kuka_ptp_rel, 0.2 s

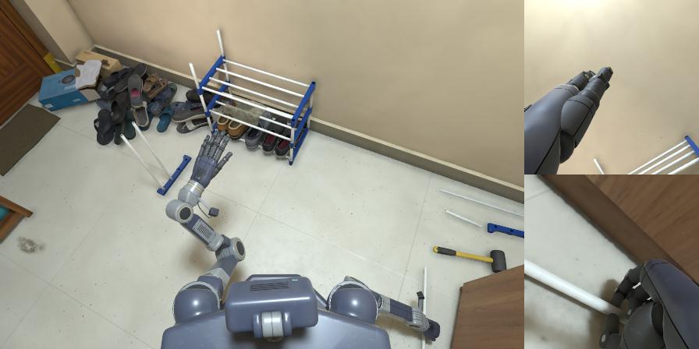R joints 54 23 66 47 -32 -23 11, 58 -658 16, 0 0 -100, -35 -94 0, 0, tips 17 37 105, 19 58 107, 6 43 64, -10 41 57, -22 41 52. L joints -9 50 30 114 39 -85 -31, 557 167 681, 74 -40 -54, -47 26 -84, 29, tips 56 -104 74, 27 -143 97, 4 -153 102, -18 -145 97, -40 -123 85. Torso joints 18. Base. Camera 1 -16 1586, 48 5 -88, 0 -100 -5

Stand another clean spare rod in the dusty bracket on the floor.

R: PTP_REL {A1 -5.40, A2 -1.69, A3 -0.78, A4 6.91, A5 5.73, A6 -4.44, A7 -0.56}
R: SET_little({little_x -0.3, little_y 0.9, little_z -0.6})
L: GRIP(28.8)
